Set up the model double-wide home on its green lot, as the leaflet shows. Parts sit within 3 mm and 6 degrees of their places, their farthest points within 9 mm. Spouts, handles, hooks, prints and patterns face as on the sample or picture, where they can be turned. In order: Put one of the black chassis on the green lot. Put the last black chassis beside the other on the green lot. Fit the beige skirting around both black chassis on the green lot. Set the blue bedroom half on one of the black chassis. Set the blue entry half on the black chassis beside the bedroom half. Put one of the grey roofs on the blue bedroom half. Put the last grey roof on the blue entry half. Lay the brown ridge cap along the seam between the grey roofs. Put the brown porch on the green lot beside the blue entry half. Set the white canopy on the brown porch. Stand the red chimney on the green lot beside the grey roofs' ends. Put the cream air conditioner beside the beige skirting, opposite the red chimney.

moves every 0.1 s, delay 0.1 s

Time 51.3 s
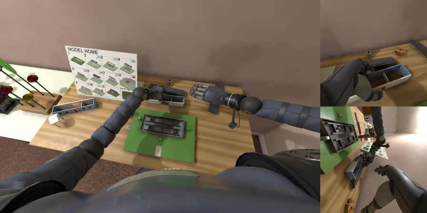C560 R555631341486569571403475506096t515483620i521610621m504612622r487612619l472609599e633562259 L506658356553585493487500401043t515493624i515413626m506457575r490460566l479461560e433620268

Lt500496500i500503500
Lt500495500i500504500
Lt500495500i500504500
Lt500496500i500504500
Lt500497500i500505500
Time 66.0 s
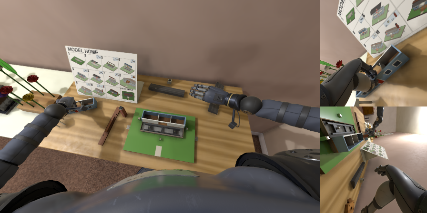C560 R555631341486569572403475506096t515483620i521610621m504612622r487612619l472609599e633562259 L369659337470595506524514404000t515460624i523446625m506446626r490460560l480461555e376598233

L500494500i498509496r500499498l500500498
L500488500
L500485500
L500485500r499499499l500499499
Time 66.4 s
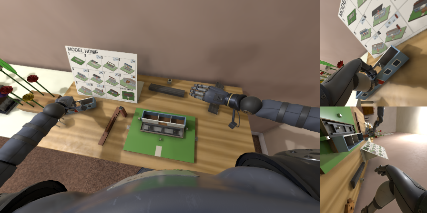C560 R555631341486569571403475506096t515483620i521610621m504612622r487612619l472609599e633562259 L369657337470595506524514404000t515460624i523446625m506446626r491460558l479461552e375596232

L500490500
hold
Lr500499499l500499499
hold
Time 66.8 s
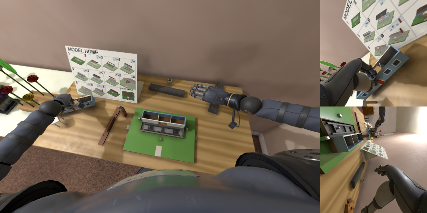C560 R555631341486569572403475506096t515483620i521610621m504612622r487612619l472609599e633562259 L369653337470595506524514404000t515460624i523446625m506446626r490459557l479460551e374595232

hold
L500497500501503501500r500498499l500499500
L500496500502506501500
L499498499502511501500
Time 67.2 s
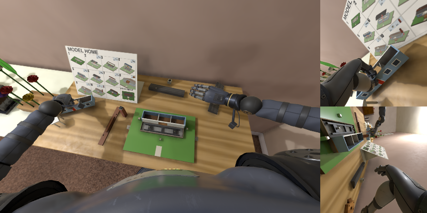C560 R555631341486569571403475506096t515483620i521610621m504612622r487612619l472609599e633562259 L369652337470595507523515404000t515460624i523446625m506446626r490458556l478459551e373594232

L498500498503515501500
L498503498504516501500
L498506498504515500500
L497507498503512500500
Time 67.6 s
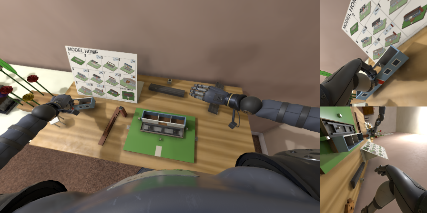C560 R555631341486569572403475506096t515483620i521610621m504612622r487612619l472609599e633562259 L368653337471594517503519402000t515460624i523446625m506446626r490457556l478458551e370589229

L497506497502508500500
L499504498
hold
hold
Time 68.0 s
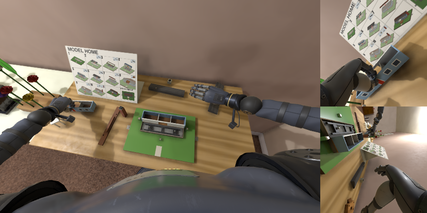C560 R555631341486569572403475506096t515483620i521610621m504612622r487612619l472609599e633562259 L367655336473593524490522403000t515460624i523446625m506446626r490457556l478458551e368586227

hold
hold
hold
hold
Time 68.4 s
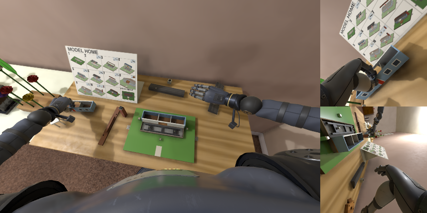C560 R555631341486569572403475506096t515483620i521610621m504612622r487612619l472609599e633562259 L367656336473593524490522403000t515460624i523446625m506446626r490457556l478458551e368586228

L500503500501500500500
L500508500
L500509499
L500507500
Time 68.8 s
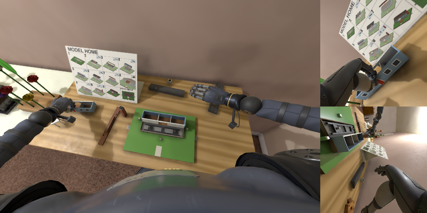C560 R555631341486569571403475506096t515483620i521610621m504612622r487612619l472609599e633562259 L367657336473593524490522403000t515460624i523446625m506446626r490457556l478458551e369587228

hold
hold
L500500499
hold
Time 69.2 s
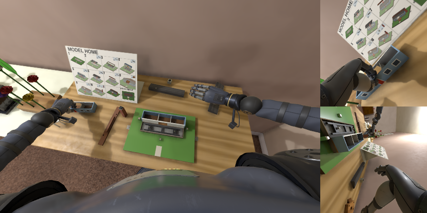C560 R555631341486569572403475506096t515483620i521610621m504612622r487612619l472609599e633562259 L367659336473593524490523403000t515460624i523446625m506446626r490457556l478458551e370588228

hold
hold
Lt501491497i499505498m500506497
Lt501500500i500501500m500501500
Lt500502500i500499500m500499500
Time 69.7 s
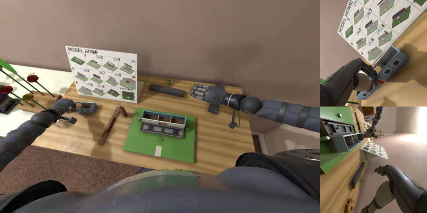C560 R555631341486569572403475506096t515483620i521610621m504612622r487612619l472609599e633562259 L367659336473593524490523403000t515460624i523446625m506446626r490457556l478458551e370588228

Lt500502500i500497500m500497500
Lt500503500i500496500m500496500
Lt500507500i500493500m500493500r500501502l500501501
Lt500506500i500496500m500495500r500504504l501503503
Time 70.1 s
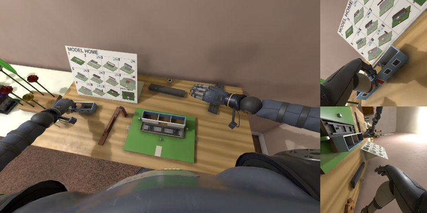C560 R555631341486569572403475506096t515483620i521610621m504612622r487612619l472609599e633562259 L367659336473593524490522403005t515463625i523443625m506443626r490457556l478458551e370588228

Lm500497499r500501505l500501504
Lt500501500r500501503l501502504
Lr500499505l501501505
hold
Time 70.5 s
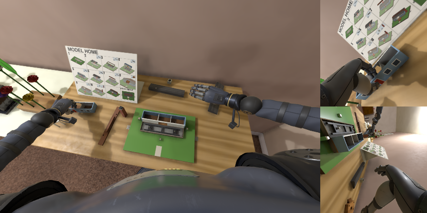C560 R555631341486569572403475506096t515483620i521610621m504612622r487612619l472609599e633562259 L367659336473593524490523403015t515468625i523438625m506438625r490459560l478460555e370588228

hold
L500492500r500500502l500500502
L500484500t500501500i500498500m500499500
L500481501498498500500r500501501
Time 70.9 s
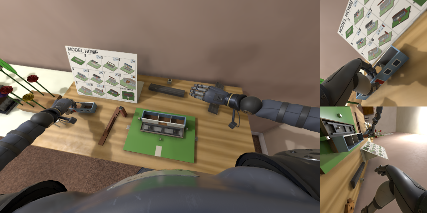C560 R555631341486569571403475506096t515483620i521610621m504612622r487612619l472609599e633562259 L367658336473593524490523403015t515468625i523438625m506438625r490459564l479461559e369588227

L500483502495497500500r500501501
L500491502494496499500t500501500
R500500501 L500499501495496499500
L500502500497498500500
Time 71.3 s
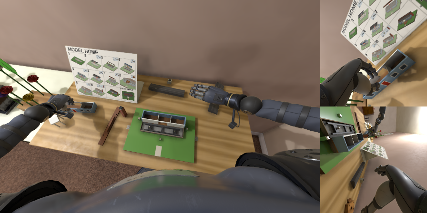C560 R555631341486568572403475506096t515483620i521610621m504612622r487612619l472609599e633562259 L367651337473595518494517402018t515469625i523437625m506437625r490460566l479461560e367583229

hold
hold
hold
hold
L500508500499500499500
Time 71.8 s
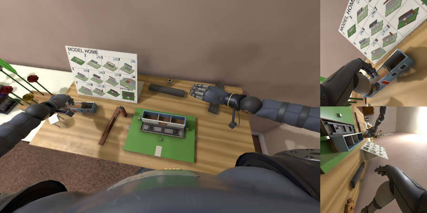C560 R555631341486568572403475506096t515483620i521610621m504612622r487612619l472609599e633562259 L367652337473595515496514401018t515470625i523437626m506437625r490460566l479461560e367584230

L500516500
L500517500
L500514499
L500508499
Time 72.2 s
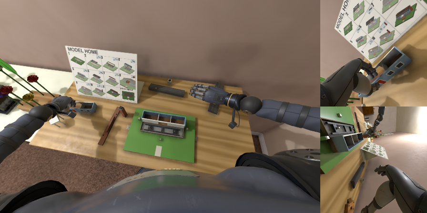C560 R555631341486569571403475506096t515483620i521610621m504612622r487612619l472609599e633562259 L367657336473595514496513401018t515470625i523437626m506437625r490460566l479461560e369587231

hold
hold
Lt500495500i500505500m500504500
Lt500494500m500505500
Lt500494500i500506500m500505500
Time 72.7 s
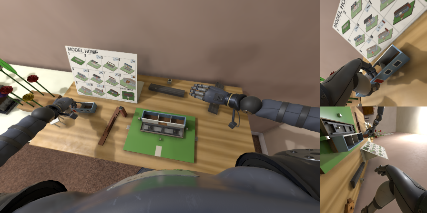C560 R555631341486569572403475506096t515483620i521610621m504612622r487612619l472609599e633562259 L367659336473595514496514401017t515469625i524437626m506438625r490460566l479461560e370588231

Lt500494500i500506500m500505500
Lt500495500i500506500m500505500
Lt500495500i500506500m500505500
Lt500498499i500502499m500501499
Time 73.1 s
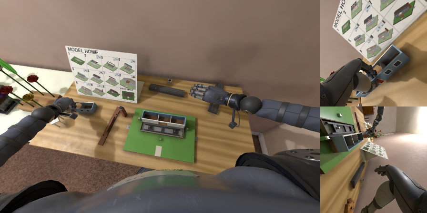C560 R555631341486569572403475506096t515483620i521610621m504612622r487612619l472609599e633562259 L367659336473595514496514401002t515462625i524445626m506444626r490460566l479461560e370588231

Lt501491497i499504498m500503498r500500499l500500499
Lt501483494i498507497m499506497r500500497l501500497
Lt502479492i498509496m499508496
Lt502481492i498510496r500500497l501499497
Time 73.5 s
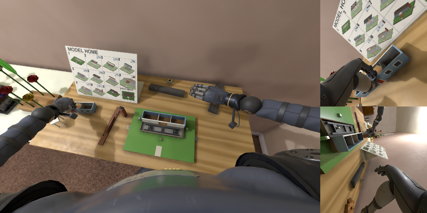C560 R555631341486569572403475506096t515483620i521610621m504612622r487612619l472609599e633562259 L367659336473595514496513401000t515460625i524446626m507445625r490460565l479461559e370588231

L500499500m499509496r500500497l501500497
L500494500
L500488500i497510496r500500497l500500498
L500485501
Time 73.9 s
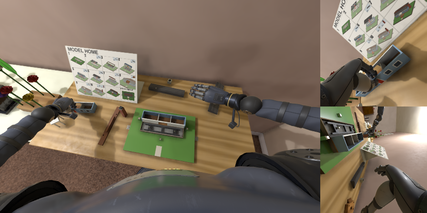C560 R555631341486569571403475506096t515483620i521610621m504612622r487612619l472609599e633562259 L367658336473595514496513401000t515459624i524446625m506445625r491460561l480461555e369587231

L500485500m500510495r499500497l500499498
L501490500
hold
Lr500499499l500499499
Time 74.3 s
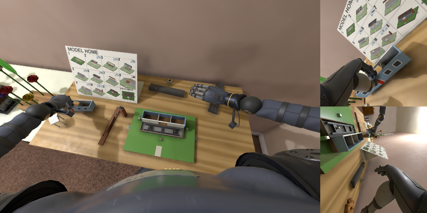C560 R555631341486569572403475506096t515483620i521610621m504612622r487612619l472609599e633562259 L367653336473595514496514401000t515459624i524446626m506445626r490460558l479460553e368584230

hold
L500498500
L504492499r500499499l500499499
L511485498500501500500
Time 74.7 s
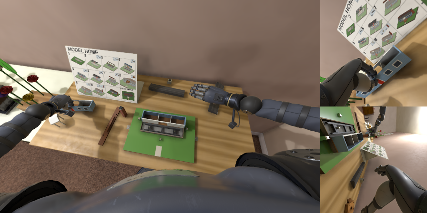C560 R555631341486569571403475506096t515483620i521610621m504612622r487612619l472609599e633562259 L367653336473595514496513401000t515459624i524446626m506445626r490459557l479459552e368584230

L524483492499504500500
L536483486499506500500t503482493r500499499
L543486481499506500500
L545488478499505500500
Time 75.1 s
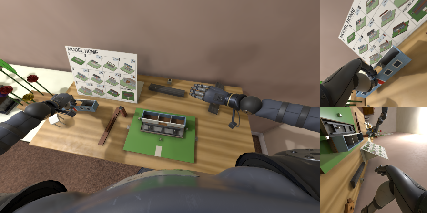C560 R555631341486569571403475506096t515483620i521610621m504612622r487612619l472609599e633562259 L377646333474595514491513401000t515459624i524446626m506445626r490458556l478458551e366580228

L546490476500504500500
L545491476500504500500e500498495
L546493477500504499500e502503496
L547494478e505512497
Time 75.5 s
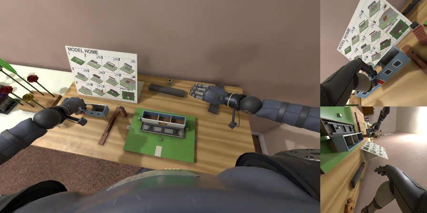C560 R555631341486569571403475506096t515483620i521610621m504612622r487612619l472609599e633562259 L397642323475595516484512402000t515459624i524446626m506445626r490458556l478458551e365579224

L547495478501502500500
L547496479501502500500
L548497480501502499500
L549498481502501499500
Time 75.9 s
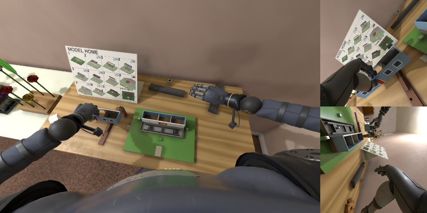C560 R555631341486569571403475506096t515483620i521610621m504612622r487612619l472609599e633562259 L418639313476595518481513403000t515459624i524446626m506445626r490458556l478458551e369587223

L549499482502500500500
L550499483502500500500
L550499485502501500500
L550501485502501500500e540537505
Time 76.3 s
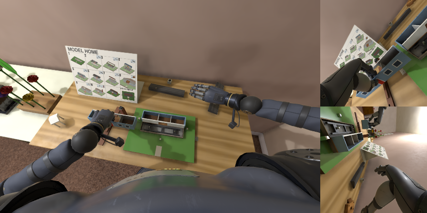C560 R555631341486569571403475506096t515483620i521610621m504612622r487612619l472609599e633562259 L440639305476595521480517403000t515459624i524446626m506445626r490458556l478458551e382605223

L550502486502500500500e544534504
L551502488502499499500e548532502
L551504489503499499500e549528501
L551505490503500500500e548523501
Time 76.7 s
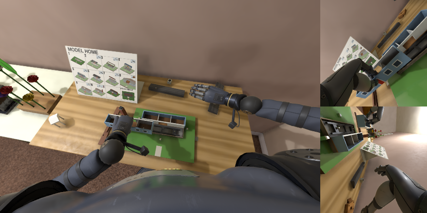C560 R555632341486569572403475506096t515483620i521610621m504612622r487612619l472609599e633562259 L462640299477594524481520404000t515459624i524446626m506445626r490458556l478458551e401620224

L551505492502500500500m499511494r499499500e549518502
L551506494502499499500e548514503
L549508496502499499500e544511504
L544508498502499500500e539507504
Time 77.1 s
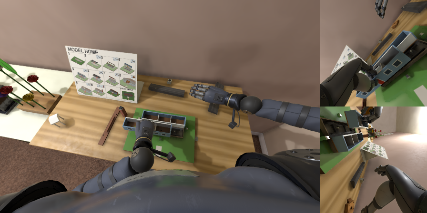C560 R555631341486569572403475506096t515483620i521610621m504612622r487612619l472609599e633562259 L485642296477593527482523404000t515459624i524446626m507445625r490457556l478458551e423629225

L532507501502500500500
L520506503
L509504502
hold
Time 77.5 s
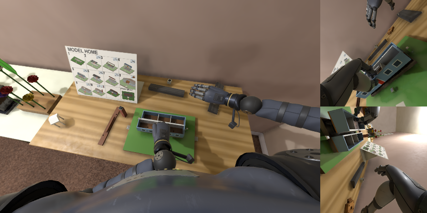C560 R555632341486569572403475506096t515483620i521610621m504612622r487612619l472609599e633562259 L500645296476593529482526405000t515459624i524446626m507445625r489457556l478458551e436631227

hold
hold
L500499500
hold
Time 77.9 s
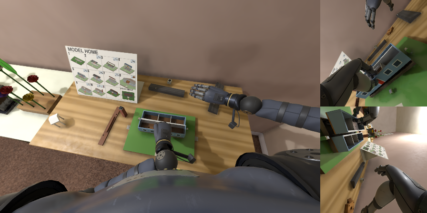C560 R555632341486569571403475506096t515483620i521610621m504612622r487612619l472609599e633562259 L500646296477593529482526405000t515459624i524446626m507445625r489457556l478458551e437631227

hold
L500502503501500499500
L500505506501501499500
L499508504
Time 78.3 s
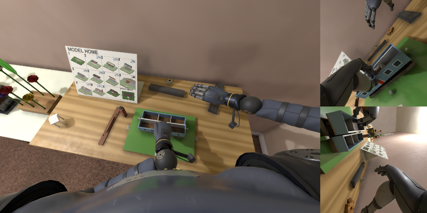C560 R555632341486569572403475506096t515483620i521610621m504612622r487612619l472609599e633562259 L501647297477593530482526405000t515459624i524446626m507445625r489457556l478458551e436631227

L499509501
L500509500
L500508500
L500505500
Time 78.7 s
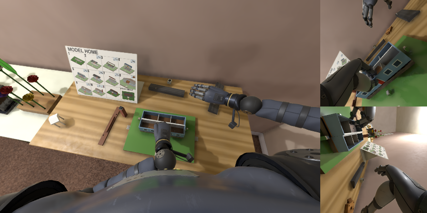C560 R555632341486569572403475506096t515483620i521610621m504612622r487612619l472609599e633562259 L501650298478593530482526405000t515459624i524446626m507445625r489457556l478458551e435631227

hold
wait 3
L499500500t502491497i499505498m499506497
Lt499500500i500501500m500501500
Lt500501500i500498500m500498500
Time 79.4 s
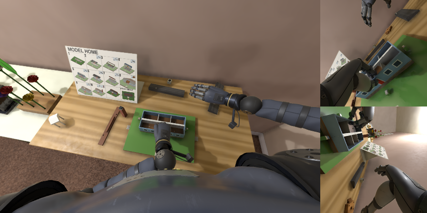C560 R555632341486569572403475506096t515483620i521610621m504612622r487612619l472609599e633562259 L500651298478593530482526405000t515460624i524446626m506445625r489457556l478458551e435631227

Lt500502500i500497500m500497500
Lt500503500i500496500m500496500
Lt500507500i500494500m500494500r500501502l500501501
Lm500496500r500500504l501503503
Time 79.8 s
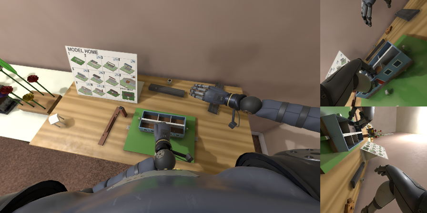C560 R555632341486569572403475506096t515483620i521610621m504612622r487612619l472609599e633562259 L500651298478593530482526405005t515462624i524443626m506442626r489457556l478458551e435631227

Lt500504500r501503505l501502505
Lr501503504
Lr500502504l500500502
Lr500501503l500500502
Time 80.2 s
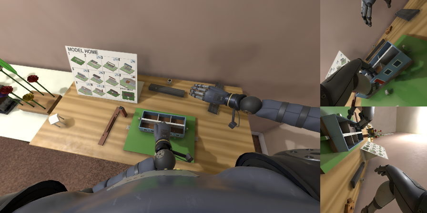C560 R555632341486569572403475506096t515483620i521610621m504612622r487612619l472609599e633562259 L500651298478593530482526405015t515468624i524438626m506438626r490460561l479461555e435631227

hold
Lr500500502l500500502
hold
Ll500500502
Rm500499500 Lr500499501
Rt500501501i498499501m500483501r500491502l500498501 Ll501500501
Rt500502502i496497502m501453490r500460499l501479508
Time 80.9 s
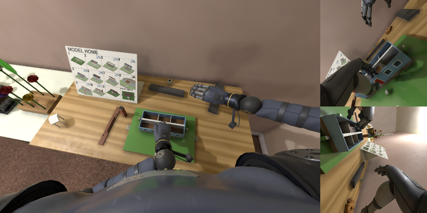C560 R555632341486569572403475506096t515483620i521610621m504611622r487612619l472609599e633562259 L500651298478593530482526405015t515468625i524438626m506438626r490460565l478461559e435631227

Rt500505503i495496502m502440467r502434474l505445500
Ri496496502m502453454r502443453l507435473
Rm502479464r503471452l505456456
Rl503485464
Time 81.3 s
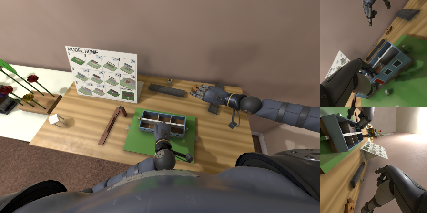C560 R555632341486569572403475506076t515487623i516607623m505549592r489546595l476554599e633562259 L500651298478593530482526405015t515468625i524438626m506438626r490460566l479461559e435631227

Rm500499495l500499483
Rm500500498r500500497l501500495
Rr500500498l501500497
hold
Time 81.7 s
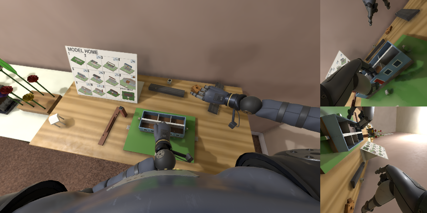C560 R555632341486569572403475506071t515488623i515606624m506544575r490540567l479539561e633562259 L500651298478593530482526405015t515468625i524438626m506438626r490460566l479461559e435631227

hold
Rl500500499
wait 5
R506504502500501500500t500504501i500489502 L500493500
R514509506500503500500t500511501 L499485500501500499500
R523515511500506498500t500511501i500491501 L490480501502500496500e488499501
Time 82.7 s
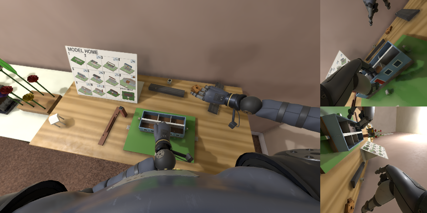C560 R556632342486569572403475506069t515489623i515603624m506544574r490540566l479539560e633562259 L500650298478593530482527405015t515468625i524438626m506438626r490460566l479461559e435631227

R529520514501508497500t500508500i500495500 L478479501504501493500e472497498
R533522516501510497500t500504500i500495500 L463482503507501488500e451491491
R535523518500512497500t500503500 L452487505510500485500e433481484
R535524519499513496500t500509501i500491501m500500498r500500499l500500499 L447490506511500484500e426471481
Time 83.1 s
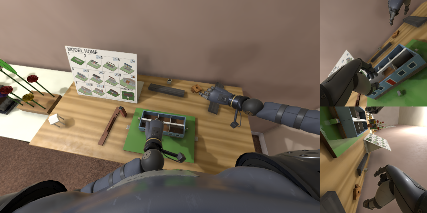C560 R569640348497568573404477517052t515501624i515592625m506544574r490540566l479539560e632566258 L491641299488592536484535407015t515468625i524438626m506438626r490460566l479461559e422629225

R535524520498512495500t500503500i500497500m500499500r500501500l501500500 L447491506512501484500e428462480
R534524519498511496500t500500499i500502500m500500501 L448492507512501484500e433455480
R531521518498510496500t500497499m500500501r500500501 L449493508511501484500
R523516514499507497500t500498500 L449493508510501484500
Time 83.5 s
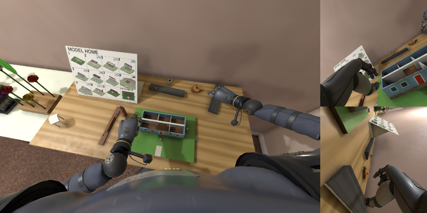C560 R585651356514570570408484535045t515505625i515587626m506543574r490540566l479539559e631574257 L469637303511585552494553415015t515468625i524438626m506438626r490460566l479461559e391613217

R514511509499505498500 L450493508509501485500
R506505505 L453493508508501488500e471458491
R502502501 L457494508506501490500
L468495507504500493500
